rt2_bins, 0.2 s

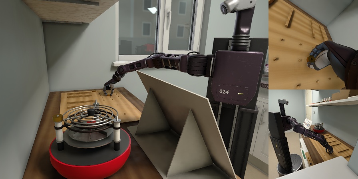R -6 -755 24, 5 1 -100, 34 -94 1, 21, tips 13 22 104, 20 55 105, 5 55 105, -8 34 55, -18 33 49. Base. Camera 952 -20 375, -85 -47 -25, -49 87 2

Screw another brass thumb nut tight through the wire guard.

0 129 128 137 128 128 129 240 128 130 127 128 127 128 128 127 128 128 128 127 128 128 128 128 128 128
